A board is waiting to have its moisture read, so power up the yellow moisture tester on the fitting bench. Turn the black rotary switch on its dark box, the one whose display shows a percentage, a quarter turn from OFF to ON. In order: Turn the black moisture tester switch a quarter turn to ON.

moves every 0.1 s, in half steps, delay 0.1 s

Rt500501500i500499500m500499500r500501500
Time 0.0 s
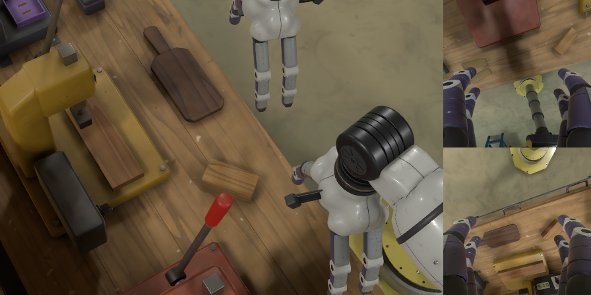C562 R540832488500600500523500403202t529383735i529616735m471616735r471384735e587737596 L568815380500600500477500597202t529617735i529383735m471383735r471617735e649751297

R497500497501498503500t500512500i500488500m500488500r500512500
R492502488500496504500
R484506476503492508500t500510500i500489500m500489500r500511500
R473510467504490512500t500506499i500490499m500490499r500510499
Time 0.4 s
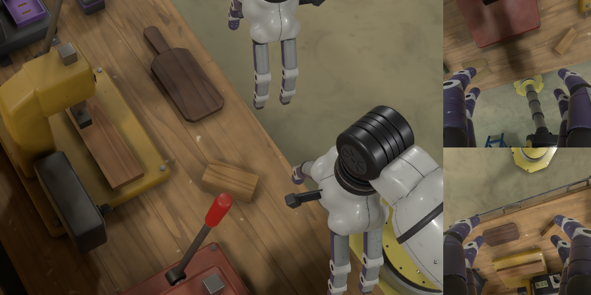C562 R539832486498600500525501403185t529395735i529605735m471605735r471395735e587737595 L568815380500600500477500597202t529617735i529383735m471383735r471617735e649751297

R463512454503486519500t500505500i500489500m500489500r500511500
R456516443505480524500t500506500i500489500m500489500r500511500
R452518437506478526500t500507500i500489500m500489500r500512500
R451518434506478528500t500508500i500489500m500489500r500511500
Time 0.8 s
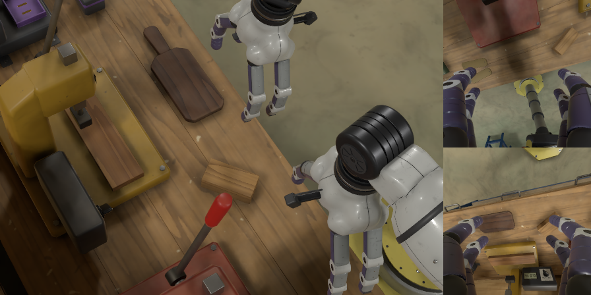C562 R530835476484599503537509407165t529402735i529592735m471592735r471408735e585736584 L568815380500600500477500597202t529617735i529383735m471383735r471617735e649751297

R451516436506478528500t500508500i500489500m500489500r500511500
R451516434505478530500t500509500i500489500m500489500r500512500
R451516434505478530500t500509500i500489500m500489500r500512500e501490444
R451518436505476530500t500509500i500489500m500489500r500512500e501494446
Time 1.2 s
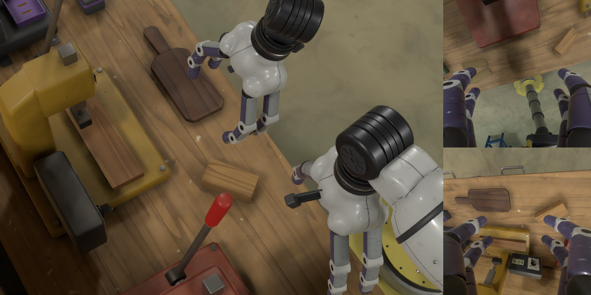C562 R518838461466594504548522415140t529413735i529579735m471579735r471422735e583735569 L568815380500600500477500597202t529617735i529383735m471383735r471617735e649751297

R450518438503476529500t500509500i500488500m500488500r500512500e499498450
R450520438503476529500t500510500i500488500m500488500r500512500
R449520440503476529500t500510500i500488500m500488500r500512500
R450522438503476529500t500510500i500488500m500488500r500512500
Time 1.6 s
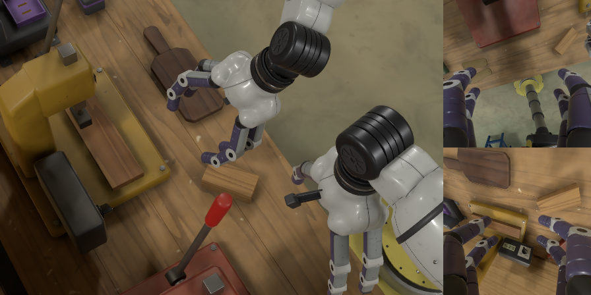C562 R506842448448585501557536426114t529425735i529565735m471565735r471437735e582736556 L568815380500600500477500597202t529617735i529383735m471383735r471617735e649751297

R449522440503476529500t500511500i500488500m500488500r500512500
R450524443505476530500t500511500i500488500m500488500r500512500
R449524444505476530500t500512500i500488500m500488500r500512500e497514455
R449526446503476529500t500512500i500488500m500488500r500511500e489526465
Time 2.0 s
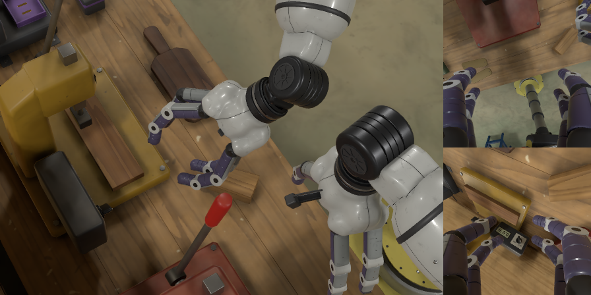C562 R495847434432574495560551438086t529439735i529550735m471550735r471451735e581739545 L568815380500600500477500597202t529617735i529383735m471383735r471617735e649751297

R453524450502476527500t500512500i500494500m500494500r500506500e471548486
R459524459503478525500t500512500i500495500m500495500r500504500e466560499
R464520466502482522500t500512500e465564507
R470518473501486518500t500507498i500486497m500486497r500513497e471554507
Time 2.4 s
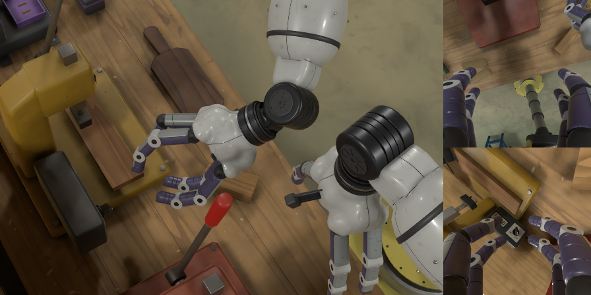C562 R484851424422561486559563450062t529454735i529541735m471541735r471459735e576748539 L568815380500600500477500597202t529617735i529383735m471383735r471617735e649751297

R477512482499490513500t500504500i500499500m500499500r500501500
R488508488498492510500
R494504493
hold
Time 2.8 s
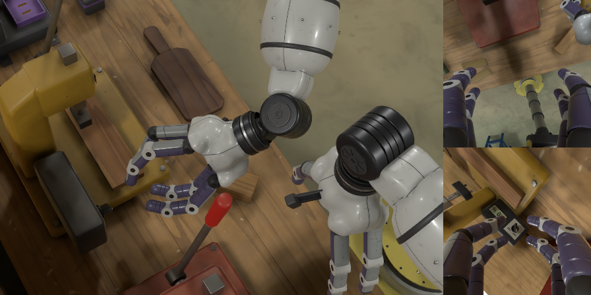C562 R480853419419555481557568454053t529460735i529538734m471538734r471462734e572756539 L568815380500600500477500597202t529617735i529383735m471383735r471617735e649751297

hold
Rr500499500
Rt500501500i500499500m500499500r500501500
R490504498t500505500i500495500m500495500r500505500
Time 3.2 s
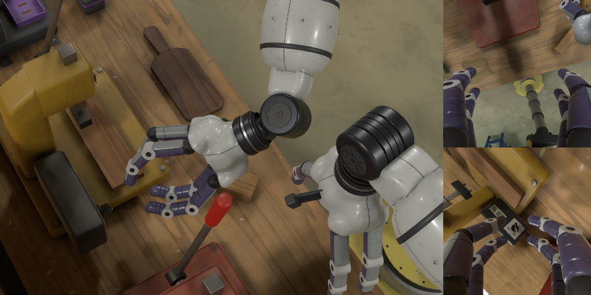C562 R480854419418555481557568454054t529460735i529539735m471539735r471461735e572756539 L568815380500600500477500597202t529617735i529383735m471383735r471617735e649751297

R476510495502498501500t500505500
R463518489t500505500i500495500m500495500r500505500
R453522487t500505500i500495500m500495500r500505500e492528482
R454526485t500505500i500495500m500495500r500505500e492528482
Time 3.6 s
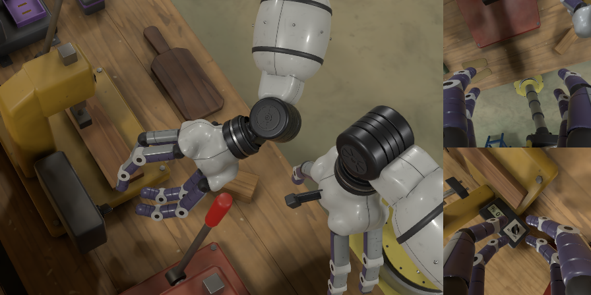C562 R474856418419555481557569455043t529466735i529534735m471534735r471466735e571760537 L568815380500600500477500597202t529617735i529383735m471383735r471617735e649751297

R460524488t500505500i500495500m500495500r500505500e493528486
R470518494t500505500i500495500m500495500r500505500e494522489
R479514498t500505500i500495500m500495500r500505500
R486508496t500505500i500495500m500495500r500505500
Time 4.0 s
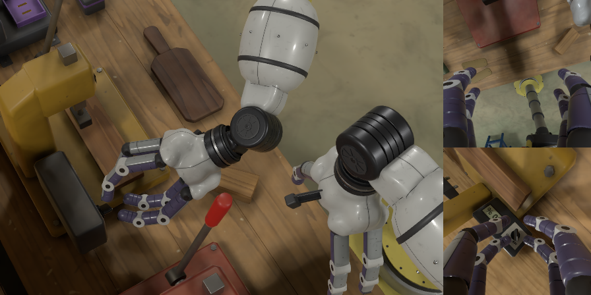C562 R466861415419555481557569455030t529472735i529528735m471528735r471472735e569766533 L568815380500600500477500597202t529617735i529383735m471383735r471617735e649751297

R493506497t500505500i500495500m500495500r500505500
R496504498t500505500i500495500m500495500r500505500
Rt500505500i500495500m500495500r500505500
Rt500505500i500495500m500495500r500505500
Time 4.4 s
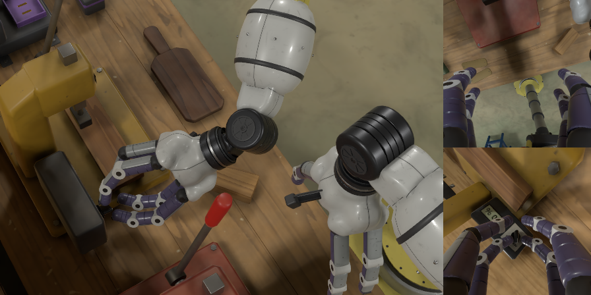C562 R464862415419555480557569455018t529479735i529522735m471522735r471478735e569767532 L568815380500600500477500597202t529617735i529383735m471383735r471617735e649751297

Rt500505500i500495500m500495500r500505500
Rt500505500i500495500m500495500r500505500
Rt500505500i500495500m500495500r500505500
Rt500505500i500495500m500495500r500501500
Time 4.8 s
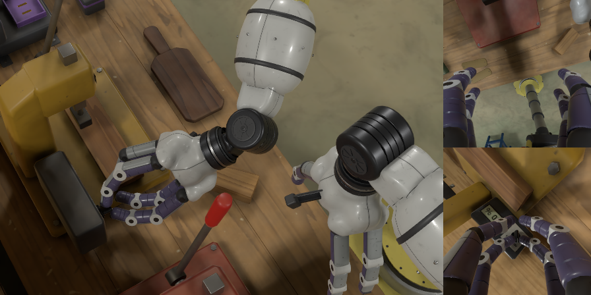C562 R464862415418554480557569455006t529485735i529516735m471517735r471483735e569767533 L568815380500600500477500597202t529617735i529383735m471383735r471617735e649751297

Rt500505500i500495500m500500499
R498500499i500495500m500500499
R499500497493506497500t500503498i500494497m500491497r500509497
R502502496480514492500t500512493i500481490m500477490r500522490
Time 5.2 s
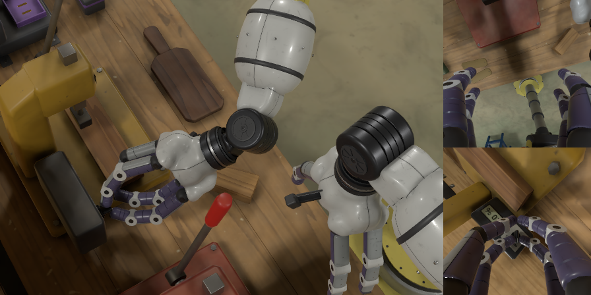C562 R464862415419555480557568454000t529489735i529512735m471517735r471483735e569767533 L568815380500600500477500597202t529617735i529383735m471383735r471617735e649751297

R502502494467524486500t500507496i500490494m500485495r500514495e491520505
R503502493457532484500t500501499i500499499m500494498r500505498
R504502491449536483500t500499500
R502504490442540483500i500499499e475572529
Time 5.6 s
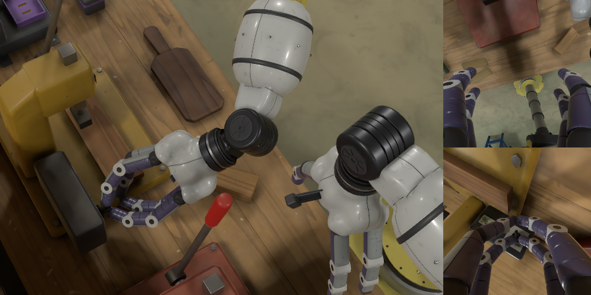C562 R465863413421558481551546427000t529490734i529512734m471516735r471484735e567772534 L568815380500600500477500597202t529617735i529383735m471383735r471617735e649751297

R504504491443536485500e470596542
R503504493443534487500e470620551
R502502494449526492500r500506498e477624551
R500504496460518497500t500501500e485630546
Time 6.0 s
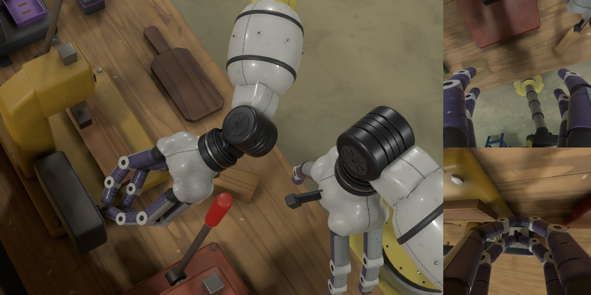C562 R467864411424561478531504405000t529489734i529512733m471516735r471484735e561791541 L568815380500600500477500597202t529617735i529383735m471383735r471617735e649751296

R499502497467512497500i500498500e494640536 Le497502501
R498502499468512498500t500502500i500497500e502648527
R498502499468510498500e512650518
R497504501466510499500t500506497i500490496m500487495r500512495e521646517
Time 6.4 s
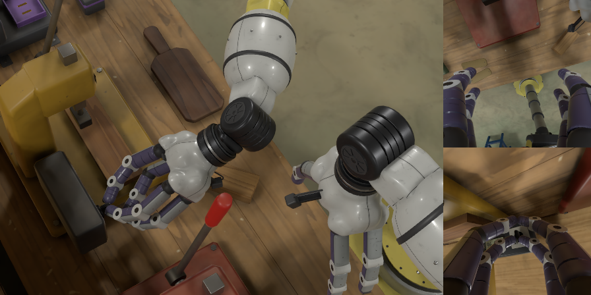C562 R467863410425559471520479404000t529489734i529512734m471516735r471484735e560819548 L568815380500600500477500597202t529617735i529383735m471383735r471617735e649752296

R496504500462510497500t500502499i500497499m500494498r500506498e530648510
R496504500458508498500i500498499r500505498e542652509
R495504502454506496500e552650506
R494506504457506495500e553630502
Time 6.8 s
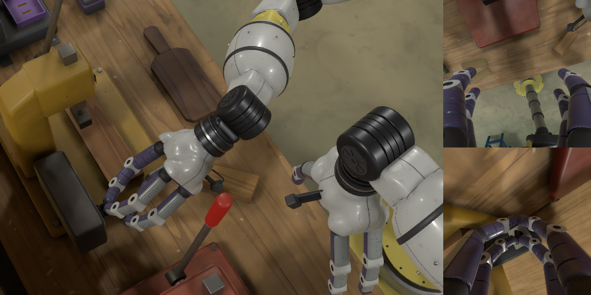C562 R467863409427555458512451414000t529489734i529512734m471516735r471485735e565849550 L568815380500600500477500597202t529617735i529383735m471383735r471617735e649752296

R494506504463504495500e548604500
R495504502469506496500e542582487
R496504500478508495500e537564472
R498504499490508498500e527540472
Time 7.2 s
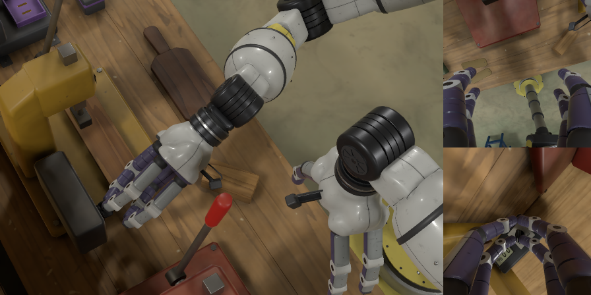C562 R466863409430548448506430429000t529489734i529512734m471517735r471485734e575870549 L568815380500600500477500597202t529617735i529383735m471383735r471617735e649752296

hold
R497504501
R497504501500502500500
hold
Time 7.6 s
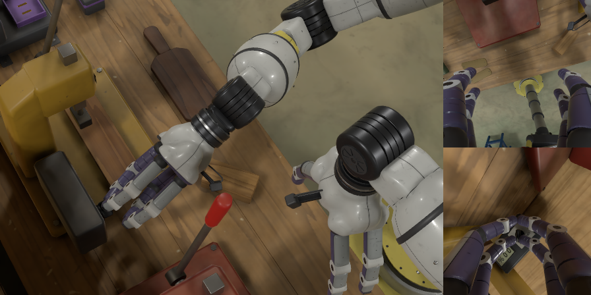C562 R467863409429547448503428431000t529489734i529512734m471517736r471486734e578875545 L568815380500600500477500597202t529617735i529383735m471383735r471617735e649751296

hold
R498502504500500500500t500497500i500502499m500497498r500500499
R500502504t500485501i500514501m500509499r500488501
R506498507t500480500i500525501m500520499r500477501
R511494509t500475500i500525501m500521499r500476501
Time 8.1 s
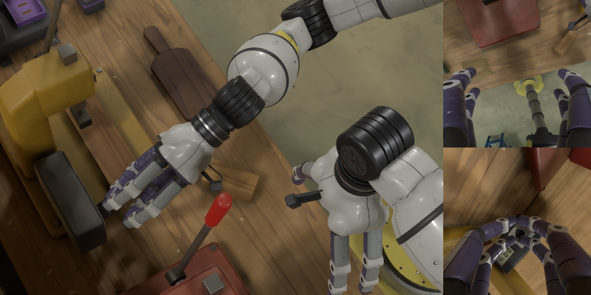C562 R467863409429547448503428431004t529485734i529515734m471519735r471484734e578875546 L568815380500600500477500597202t529617735i529383735m471383735r471617735e649751296

R524484516t500484500m500516500
R536474523m500507500e507514514
R547462532e508516516
R557452539e507512520
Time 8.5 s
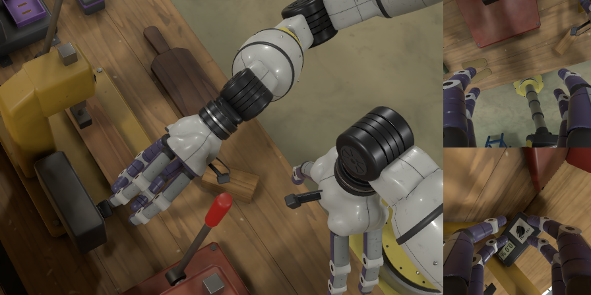C562 R472859413428547448503428431053t529461735i529539735m471539734r471461735e579878549 L568815380500600500477500597202t529617735i529383735m471383735r471617735e649752296

R562448543e504510521
R564446544e503508519
R555454536e502502512
R544460529e500498506
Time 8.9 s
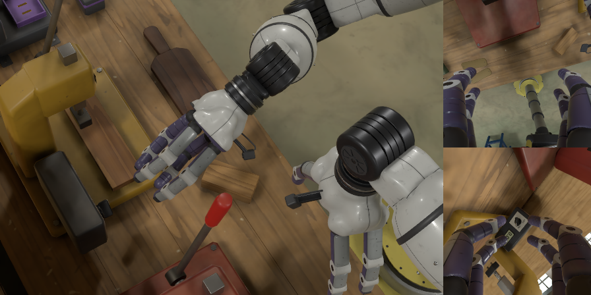C562 R485848423428546448504427431054t529460735i529540735m471540734r471460735e581881554 L568815380500600500477500597202t529617735i529383735m471383735r471617735e649752296

R532470522e497498501
R520480515
R510488506
hold
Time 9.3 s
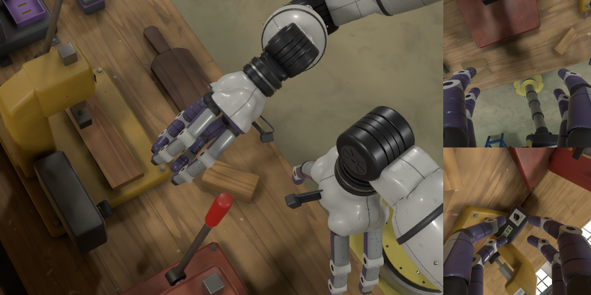C562 R493842428428546448503428431054t529460735i529540735m471540734r471460735e581881555 L568815380500600500477500597202t529617735i529383735m471383735r471617735e649752296

hold
hold
hold
hold
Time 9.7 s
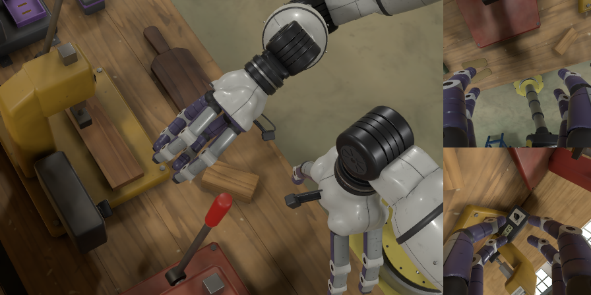C562 R493841429429547448503428431054t529460735i529540735m471540734r471460735e581881555 L568815380500600500477500597202t529617735i529383735m471383735r471617735e649752296

hold
hold
hold
hold
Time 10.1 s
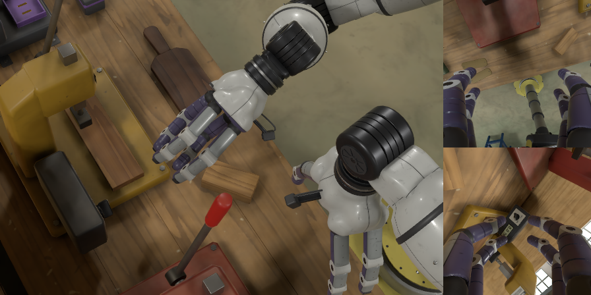C562 R493841429429547448503428431054t529460735i529540735m471540734r471460735e581881555 L568815380500600500477500597202t529617735i529383735m471383735r471617735e649752296

hold
hold
hold
hold
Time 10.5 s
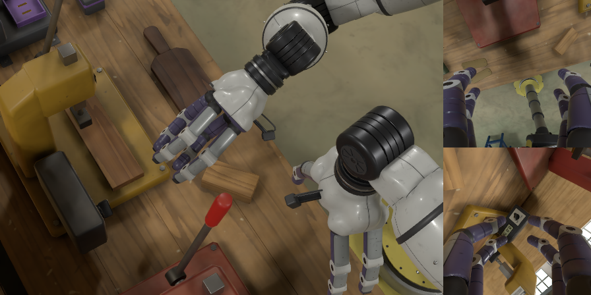C562 R493841429429547448503428431054t529460735i529540735m471540734r471460735e581881555 L568815380500600500477500597202t529617735i529383735m471383735r471617735e649752296

done
